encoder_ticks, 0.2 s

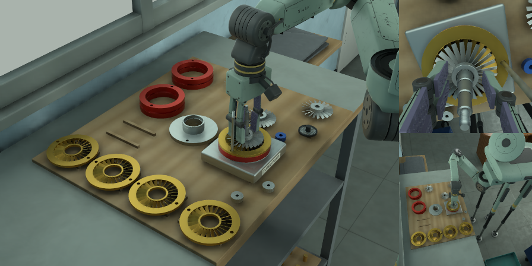R joints 60 109 -70 138 -63 89 -84, 514 76 95, 0 0 -100, -26 -97 0, 42. Torso joints 618. Base. Camera 23 911 780, 48 -65 -59, -81 -59 -1
2727,3285,1247,3613,1328,3058,1089,42,618,0,0,2048

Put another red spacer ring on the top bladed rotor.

2730,3302,1302,3582,1379,3093,1078,42,618,0,0,2048
